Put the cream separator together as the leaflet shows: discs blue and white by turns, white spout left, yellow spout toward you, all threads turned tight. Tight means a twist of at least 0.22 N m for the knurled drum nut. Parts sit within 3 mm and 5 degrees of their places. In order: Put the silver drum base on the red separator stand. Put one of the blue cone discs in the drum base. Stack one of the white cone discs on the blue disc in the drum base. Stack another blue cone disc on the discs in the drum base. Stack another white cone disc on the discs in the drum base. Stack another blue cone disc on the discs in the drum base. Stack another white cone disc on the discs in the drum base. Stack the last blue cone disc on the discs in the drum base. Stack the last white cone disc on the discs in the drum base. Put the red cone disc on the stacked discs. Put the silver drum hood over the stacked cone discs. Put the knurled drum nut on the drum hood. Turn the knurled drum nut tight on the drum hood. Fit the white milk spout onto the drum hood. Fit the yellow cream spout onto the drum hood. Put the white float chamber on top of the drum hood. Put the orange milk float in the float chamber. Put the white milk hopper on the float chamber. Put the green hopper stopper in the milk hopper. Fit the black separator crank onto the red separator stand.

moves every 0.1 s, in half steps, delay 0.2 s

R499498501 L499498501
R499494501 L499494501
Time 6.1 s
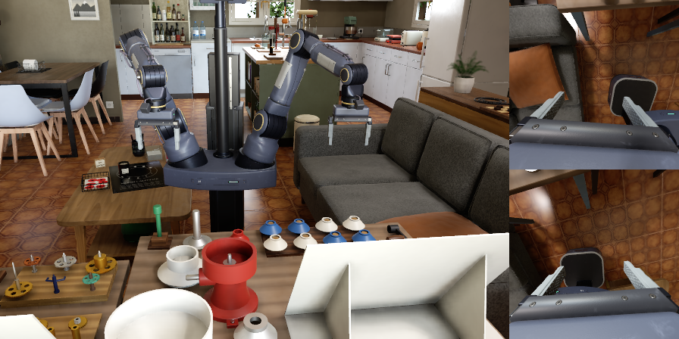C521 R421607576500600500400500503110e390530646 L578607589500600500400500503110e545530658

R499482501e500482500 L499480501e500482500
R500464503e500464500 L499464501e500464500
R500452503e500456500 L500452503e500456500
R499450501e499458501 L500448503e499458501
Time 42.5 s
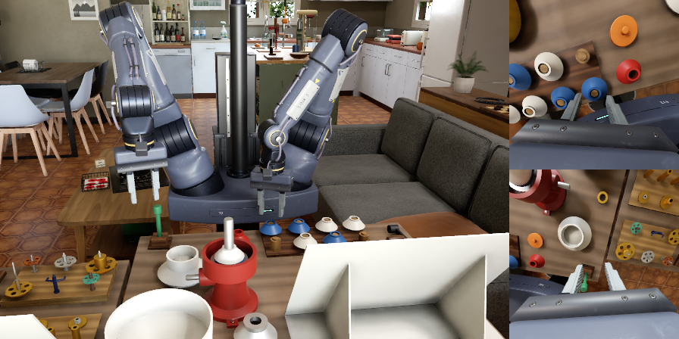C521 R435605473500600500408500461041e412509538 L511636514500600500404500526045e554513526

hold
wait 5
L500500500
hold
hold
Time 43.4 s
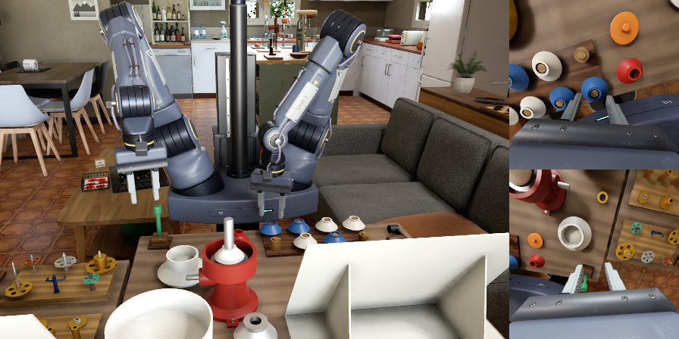C521 R435605473500600500408500461041e412509538 L511637514500600500404500527045e554514526

L501498501
L501500501
L500510503
L499522501
L499524501
L500522503e486512476
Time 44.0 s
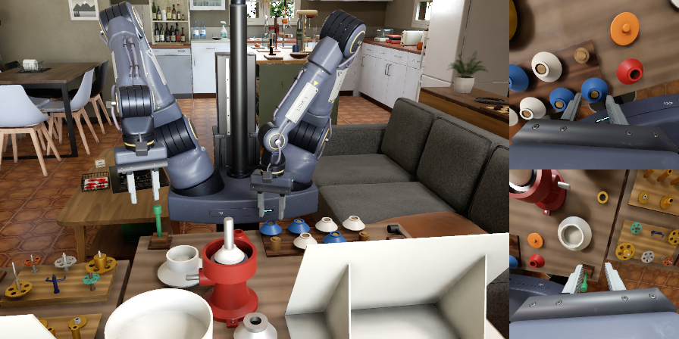C521 R435605473500600500408500461041e412509538 L511638514500600500404500527045e552515523

L500512503
hold
hold
L500500503500500500479
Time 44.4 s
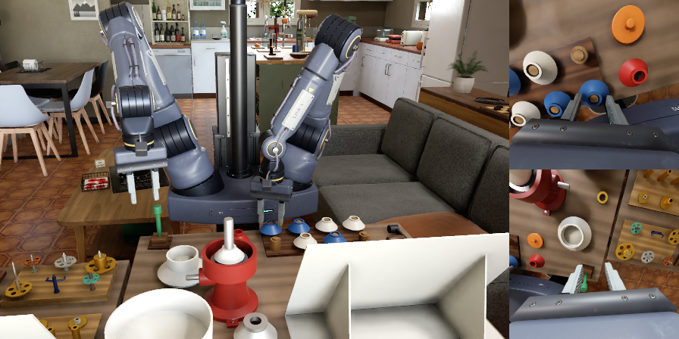C521 R435605473500600500408500461041e412509538 L511642514500600500404500527045e550516520

hold
hold
L501498501
hold
hold
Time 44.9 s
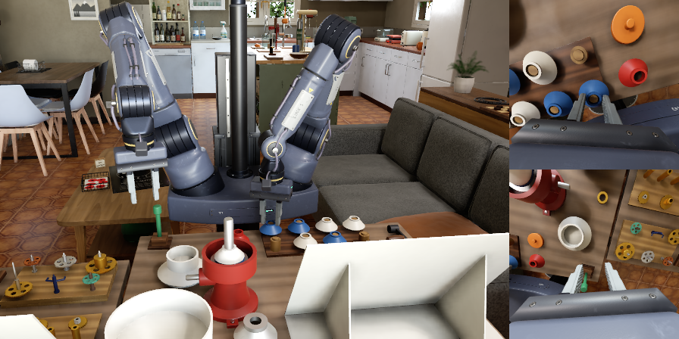C521 R435605473500600500408500461041e412509538 L510642514500600500404500527027e550516520

hold
hold
L501480501
L500456500
L497430492
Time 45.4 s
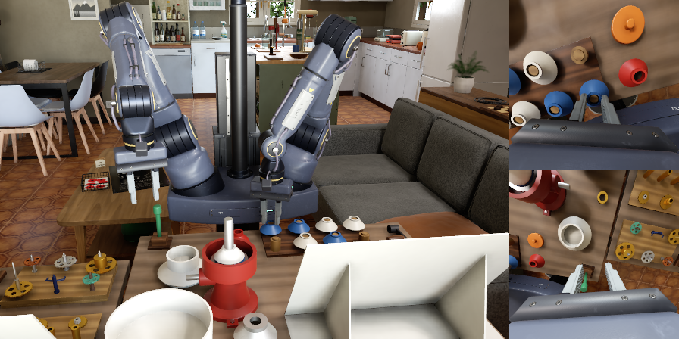C521 R435605473500600500408500461041e412509538 L511641514500600500404500527026e551516521

L494414480
L484416458
L476426434
L471438419
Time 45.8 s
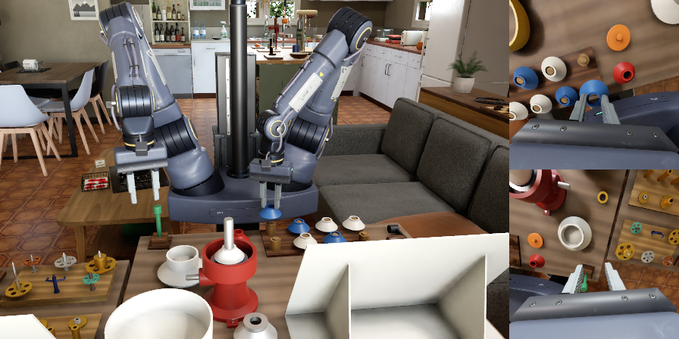C521 R435605474500600500408500461041e412509538 L509624509500600500404500527026e560512534

L470444415
L470448415
L468448414
L468448414
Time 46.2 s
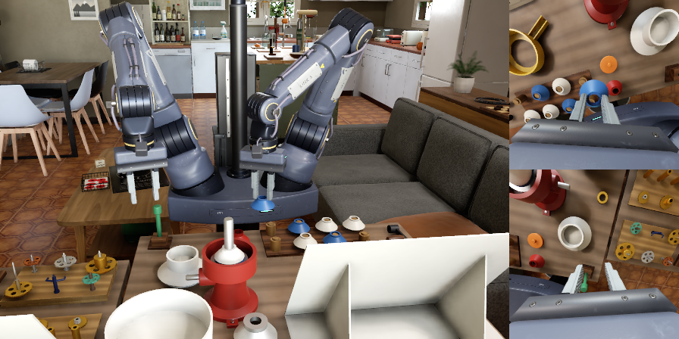C521 R435605473500600500408500461041e412509538 L502611490500600500404500527026e559513528

L471448413
L471448413
L470448415
L470448415
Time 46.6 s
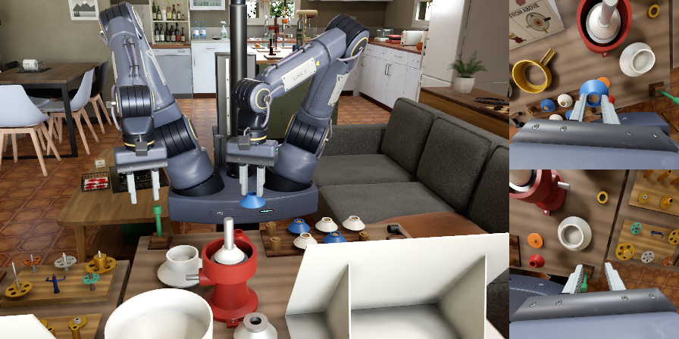C521 R435605473500600500408500461041e412509539 L496599470500600501404500527026e553517519

L470448412
L470454412e451542444
L470464415
L478500433
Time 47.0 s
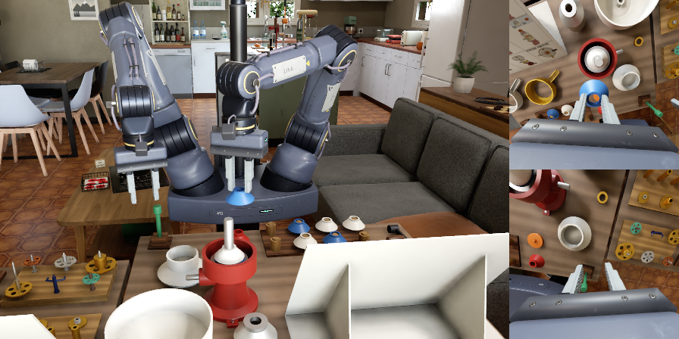C521 R435605473500600500408500461041e412509539 L489588451500600501404500527026e543525507

L487534461
L496536480
L500520494
hold
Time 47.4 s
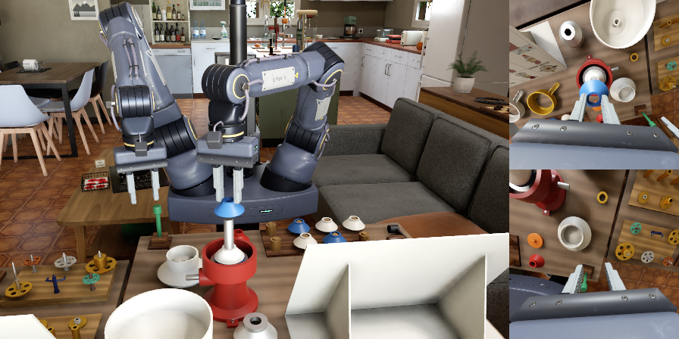C521 R434605473500600500408500461041e412509539 L486592440500600501404500527026e536532500

hold
hold
hold
L500514503
L500530503
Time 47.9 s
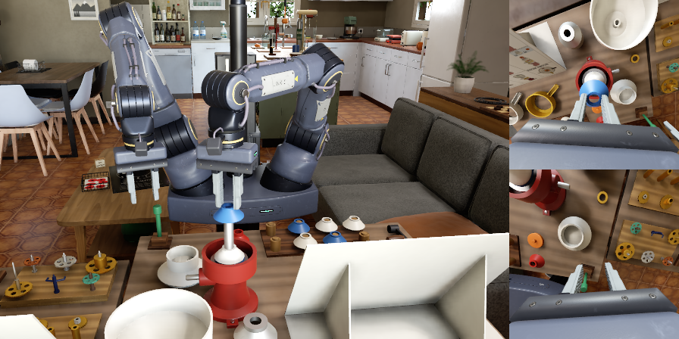C521 R434605473500600500408500461041e412509539 L486593440500600500404500527026e537532500

L502534504
L502528504
L500530503
L501540501
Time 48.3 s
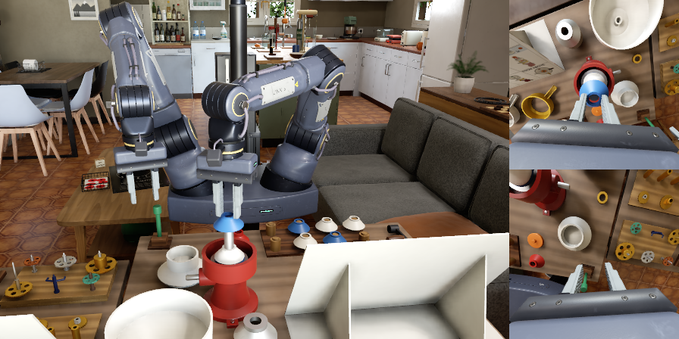C521 R435605473500600500408500461041e412509539 L485599441500600500404500527026e537533499

L501554501
L501562501
L503552503
L503530503
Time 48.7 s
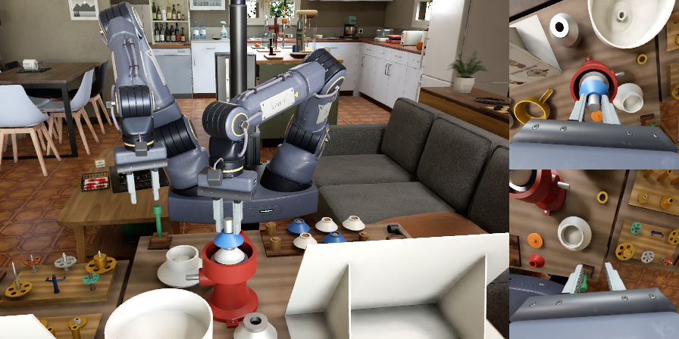C521 R435605473500600500408500461041e412509539 L485611440500600500404500527026e537536497

L500512503
L500502503
hold
hold
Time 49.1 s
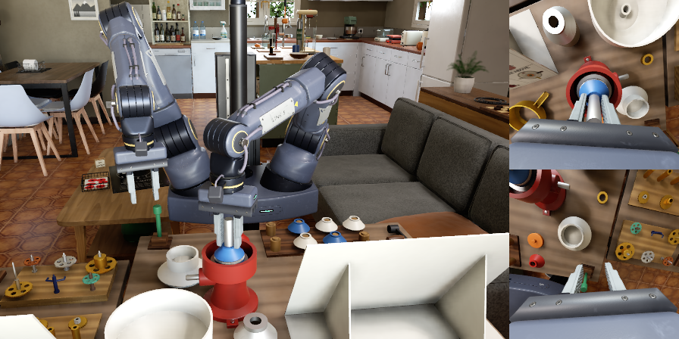C521 R434605473500600500408500461041e412509539 L485615441500600500404500527027e537537496

hold
L501500501501500501515
hold
hold
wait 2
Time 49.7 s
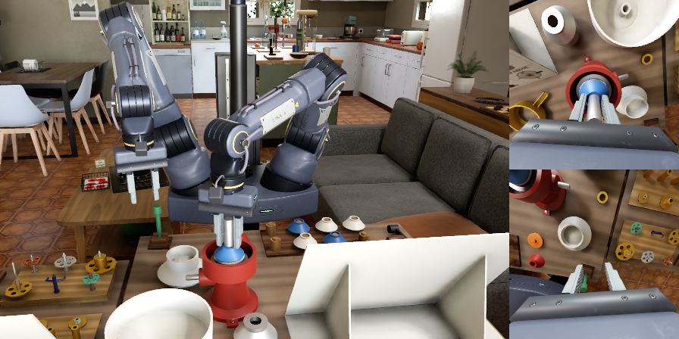C521 R435605473500600500408500461041e412509539 L485615441500600501404499527038e538537496

hold
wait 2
L501480501
L501458501
L500430503
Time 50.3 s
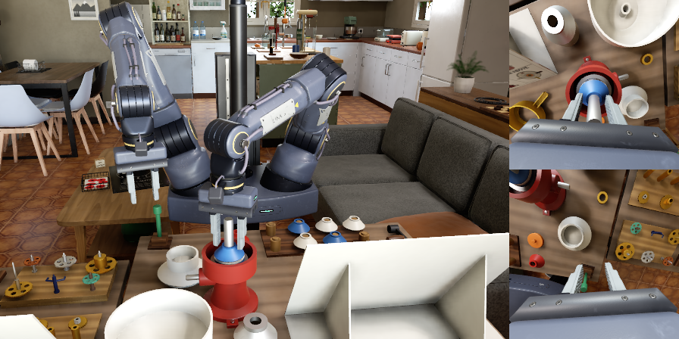C521 R435605473500600500408500461041e412509539 L485614440500600501404500527042e538537496

L503412506500500500503e502480515
L512410517e512474522
L525424529500502500500e525466532
L542472549500504500500e547464538
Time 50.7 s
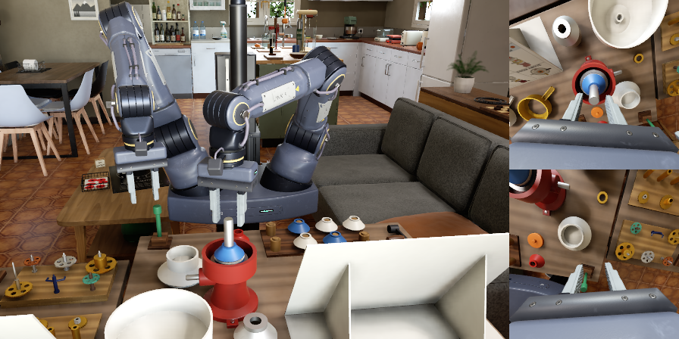C521 R434605473500600500408500461041e412509539 L486600441500600501404499527042e538533498

L556520563
L564544570500502500500
L559548568500502500500
L558550567500502500500
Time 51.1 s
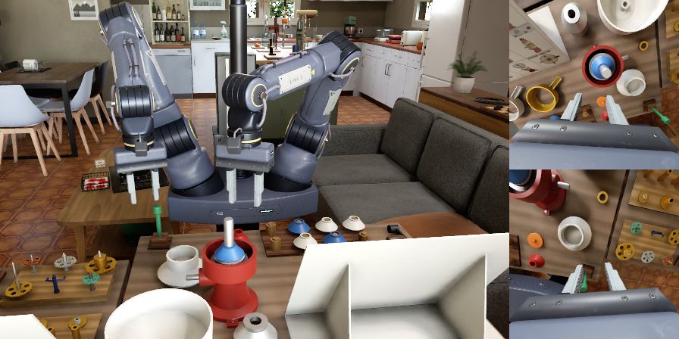C521 R435605473500600500408500461041e412509539 L497598454500600500404500529045e551524509

L559552568500502500500
L558550567500502500500
L558550567501502499500
L558550567501502499500
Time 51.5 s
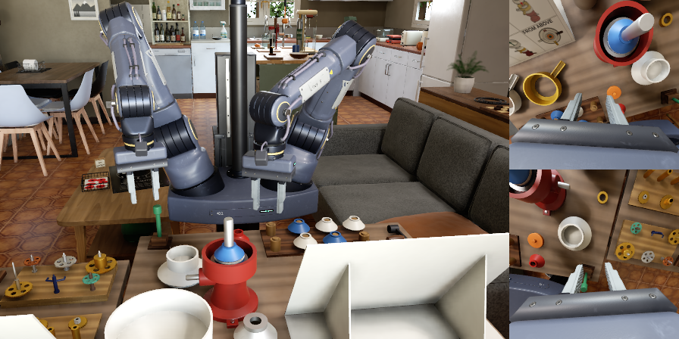C521 R435605473500600500408500461041e412509539 L510610469499600500405500531045e561519519

L559550568500502500500
L559550568500502500500
L559552568500502500500
L555550564500502500500
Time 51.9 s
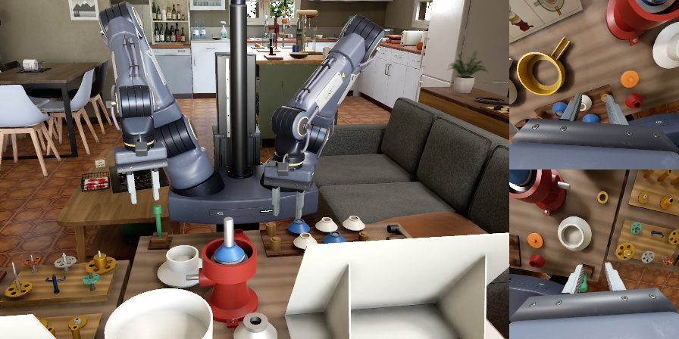C521 R435605473500600500408500461041e412509539 L521620481500600500405500532045e565517526

L552552562500502500500
L537550542500502500500
L518542522500502500500
L506526508
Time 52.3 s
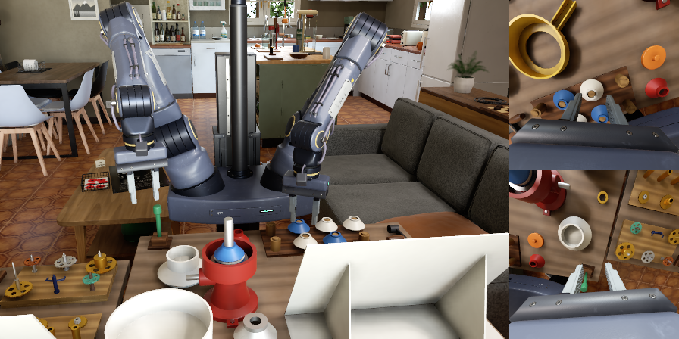C521 R435605474500600500408500461041e412509539 L533633495500600499406500534045e570516532

L500510503e505508488
hold
L501498501
L501498501
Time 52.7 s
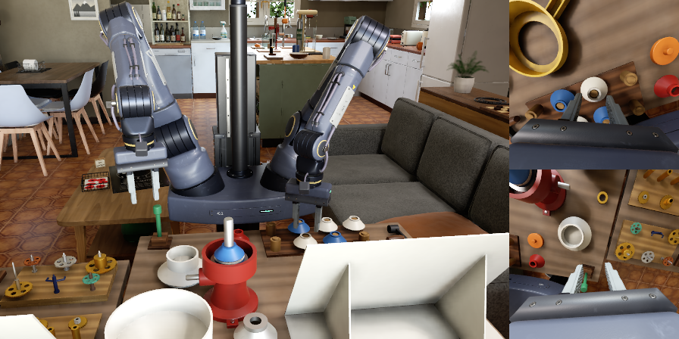C521 R435605473500600500408500461041e412509539 L533637496500600500406500534045e571517529

hold
L499502501
L499510501
L499520501
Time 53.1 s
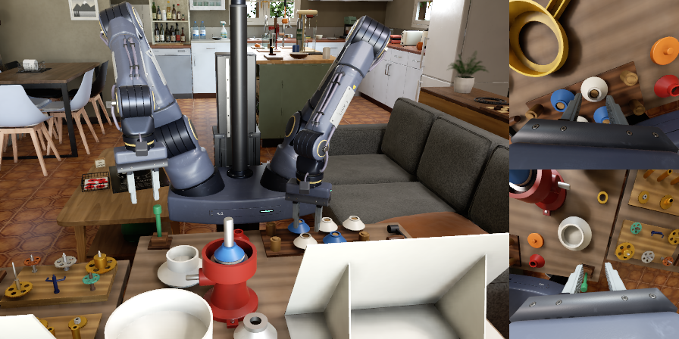C521 R435605473500600500408500461041e412509539 L534637496500600500406500534045e571517529

L500526503
L500522503
L501512501
hold
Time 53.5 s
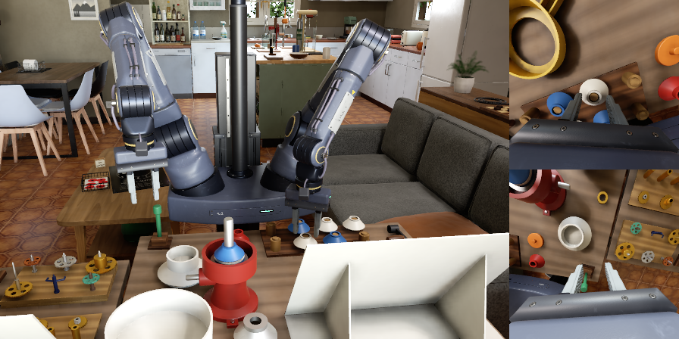C521 R435605473500600500408500461041e412509539 L533641496500600500406500534045e570519525

hold
L499498501500500500479
hold
hold
hold
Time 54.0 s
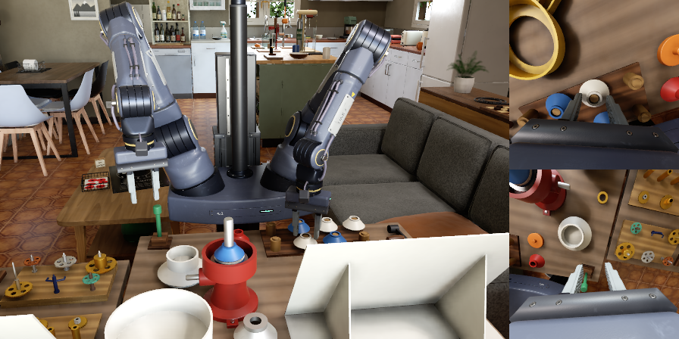C521 R435605473500600500408500461041e412509539 L533642496500600500406500534045e570520524

hold
hold
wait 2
L501480501
L500458500
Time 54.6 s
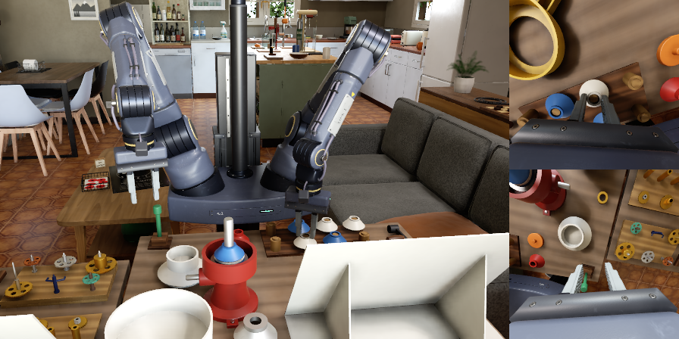C521 R435605473500600500408500461041e412509539 L533642496500600500406500534027e570520524

L494432495
L485416486
L472414469
L457424452
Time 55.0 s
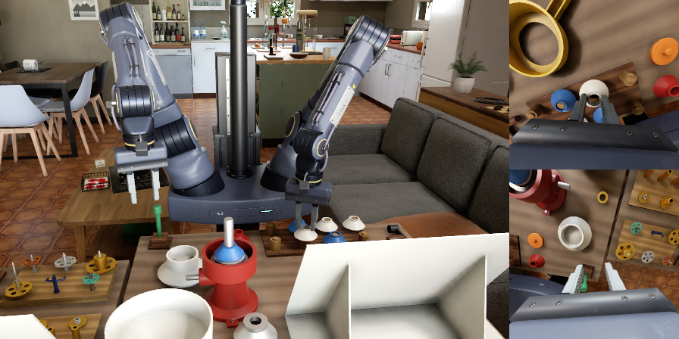C521 R435605473500600500408500461041e412509539 L533631495500600500406500534027e571515535

L447436440
L442444436
L441446434
L441446434
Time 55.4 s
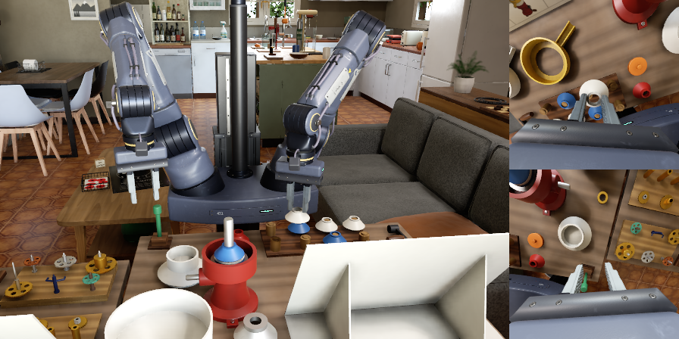C521 R435605473500600500408500461041e412509538 L523615484500600500406500534026e567515531

L439446433
L441448434
L441446434
L441446434
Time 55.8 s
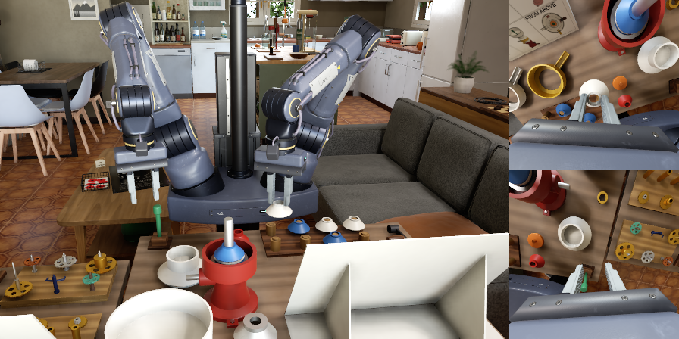C521 R435605473500600500408500461041e412509539 L510604469500600500406500534026e560518520

L441446434
L439446433
L442454433
L444468434
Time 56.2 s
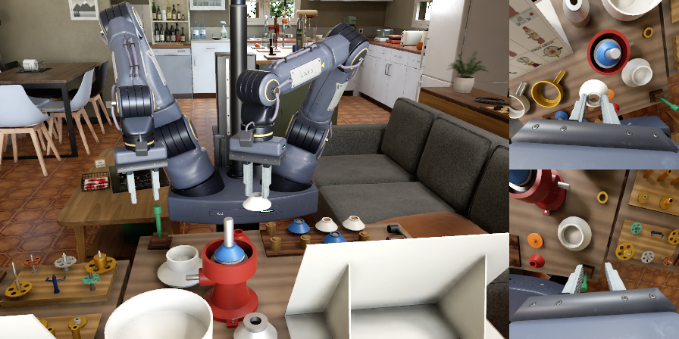C521 R435605473500600500408500461041e412509539 L498593456500600500406500534026e552522512

L457504452
L476536473e478532468
L492534488
L501516499
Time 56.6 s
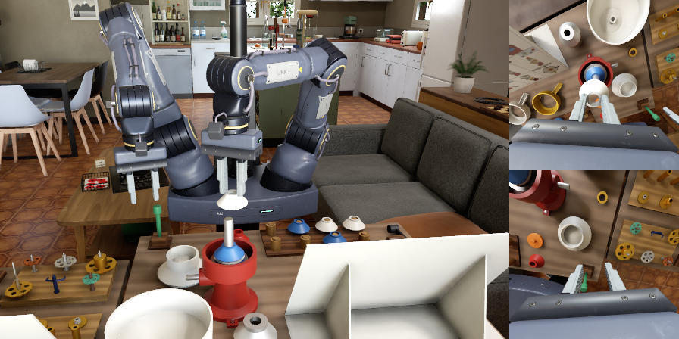C521 R434605473500600500408500461041e412509539 L486589441500600501406500534026e537532500

L502504504
hold
L501498501
hold
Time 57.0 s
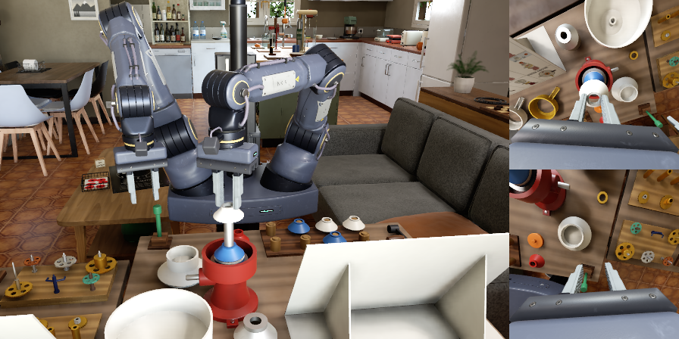C521 R434605473500600500408500461041e412509539 L485593440500600500406500534026e537532500

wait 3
L500514503
L500530503
L503532503
L503526503
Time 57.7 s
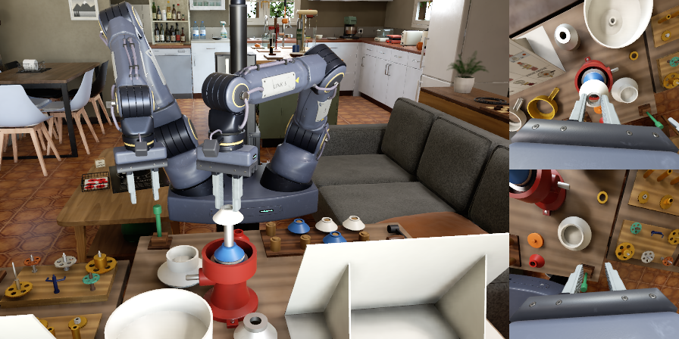C521 R434605473500600500408500461041e412509539 L485596441500600500406500534026e538533499

L501528501
L501534501
L501548501
L503558503
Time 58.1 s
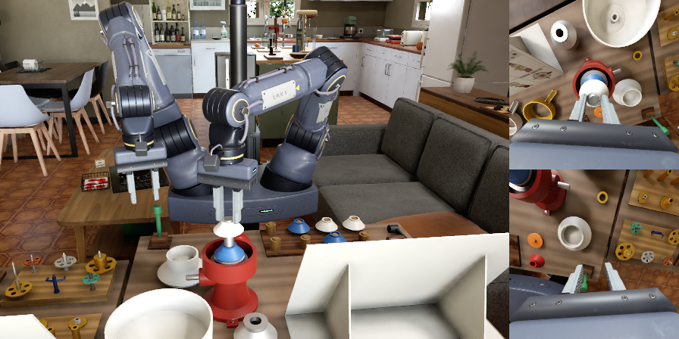C521 R434605473500600500408500461041e412509539 L485603440500600500406500534027e538534498

L502550504
L500530503
L501512501
hold
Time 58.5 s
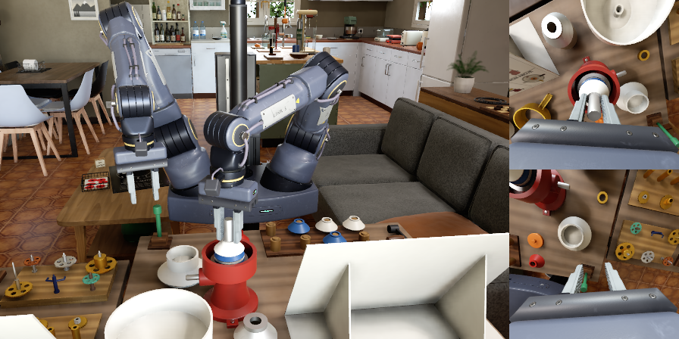C521 R435605473500600500408500461041e412509539 L485614441500600500406500534027e538537496

hold
hold
L501500501500500500515
hold
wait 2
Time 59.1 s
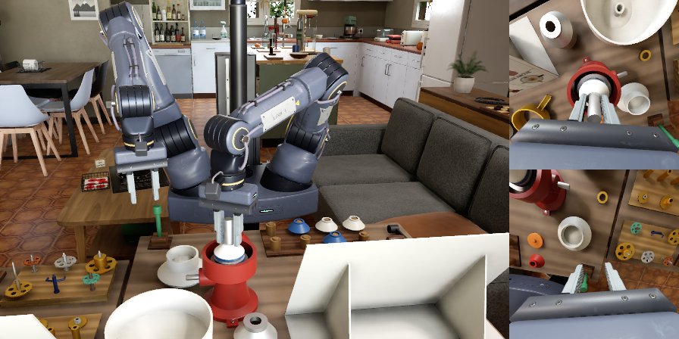C521 R435605473500600500408500461041e412509539 L486614440500600500406500534027e538537496

hold
hold
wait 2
L500478503
L500456503
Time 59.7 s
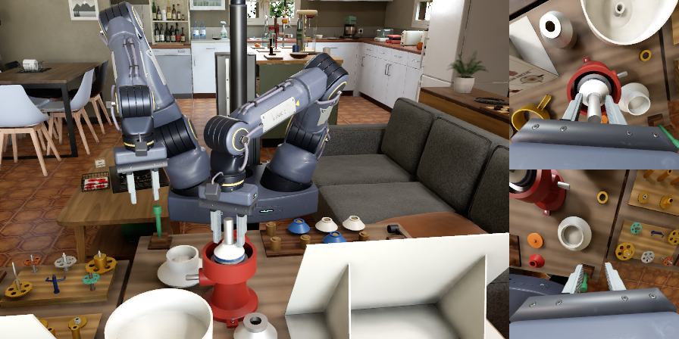C521 R435605473500600500408500461041e412509539 L486614440500600500406500534042e538537496

L501432501
L504414504500500500503
L519416518
L538434535
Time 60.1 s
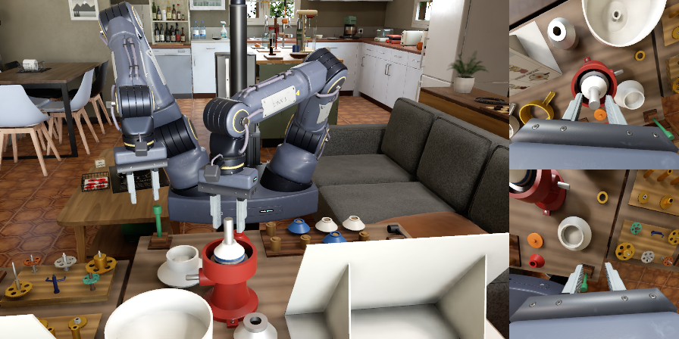C521 R434605473500600500408500461041e412509539 L486600441500600500406500534042e538533499

L557478550500498500500e561466537
L570520559
L575542561
L572542561500498500500
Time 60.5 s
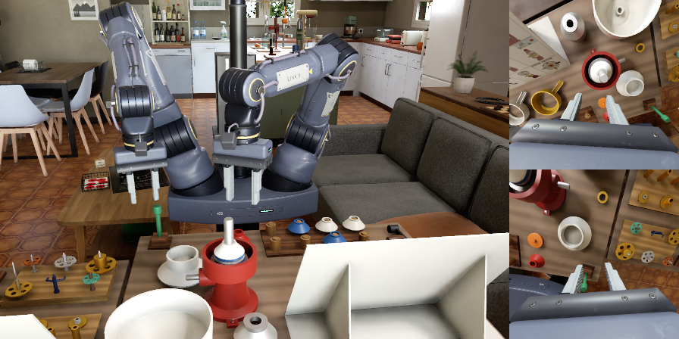C521 R435605473500600500408500461041e412509539 L497595450500600499406500533045e550525508

L572542561
L572544561
L572544561
L572544561501498501500
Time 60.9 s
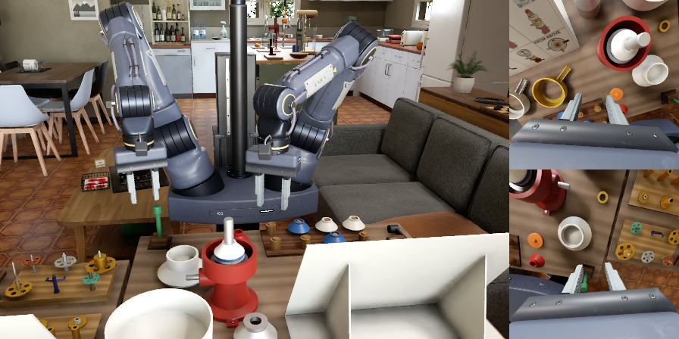C521 R435605473500600500408500461041e412509539 L512605463500600499405500533045e562520519

L570542559
L570542559501498499500
L573544562
L569542561
